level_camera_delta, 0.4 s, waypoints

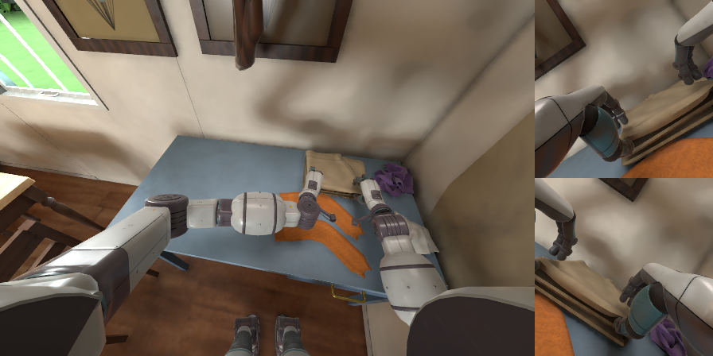R 409 675 460, 7 80 60, 9 -61 79, 35, tips 21 31 153, 30 85 155, 6 85 155. L 212 672 498, 15 79 59, -19 61 -77, 35, tips 21 -30 153, 30 -85 155, 6 -86 155. Base. Head 0 52. Camera 1541, 0 79 61, 100 0 0

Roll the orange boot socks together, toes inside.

R492452425486501502500t500500500i500500500m500501500 L461456440484505506499t500500500i500500500m501499500 B500500500 E501500
